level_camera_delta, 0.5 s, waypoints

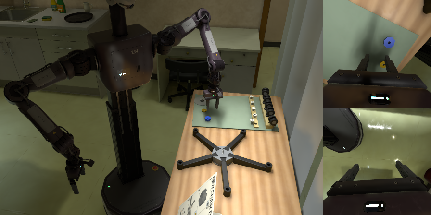R -455 1126 974, 0 100 0, -5 0 -100, 110. L 273 1050 1478, 0 100 0, -99 0 -15, 45. Base. Camera 1127, -2 58 82, 100 4 0

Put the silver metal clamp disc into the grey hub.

R500500500 L459516673500447500500
